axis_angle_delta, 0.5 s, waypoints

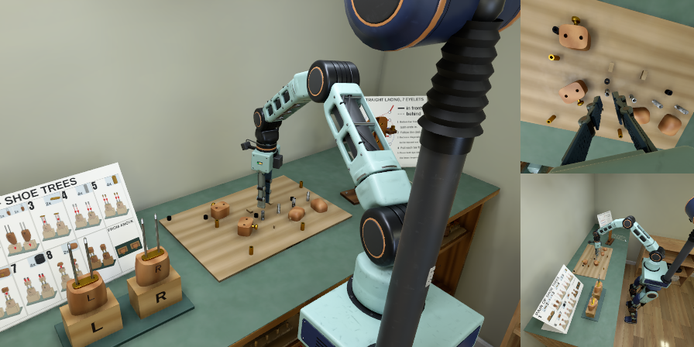R 611 -155 90, 0 1 -100, 49 -87 0, 26. Base. Camera -309 594 811, 69 -55 -47, -61 -79 3

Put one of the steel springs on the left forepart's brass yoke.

position: 0.1 0.1 -4.3
base: 0.0 0.0 0.0
